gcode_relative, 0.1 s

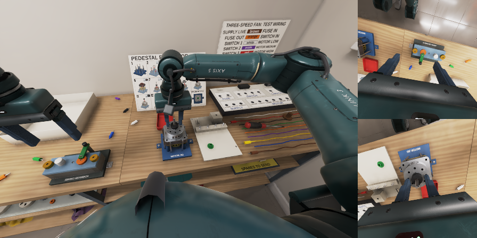R 417 -47 146, 0 0 -100, 0 100 0, 37. L 333 260 231, 1 -1 -100, -1 100 -1, 88. Base. Head -10 45. Camera 110 -13 472, 70 -12 -71, -17 -99 0

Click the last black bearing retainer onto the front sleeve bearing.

T1 G91 G1 X0.0 Y0.0 Z0.0 A0.0 B0.0 C0.0 S13.0
